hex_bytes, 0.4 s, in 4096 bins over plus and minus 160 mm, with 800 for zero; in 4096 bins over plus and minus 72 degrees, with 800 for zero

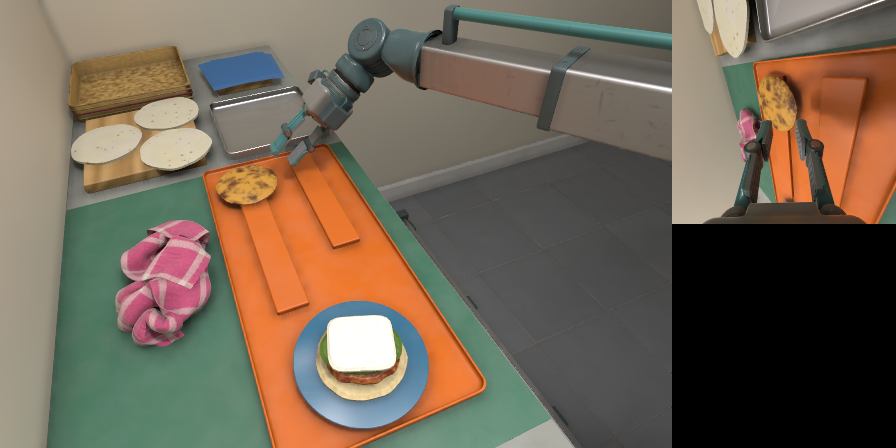R -96 427 612, -68 69 -23, 66 72 22, 30. Camera 498, -1 71 71, 100 2 0

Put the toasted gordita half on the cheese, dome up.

80B80E8E6800800800B07
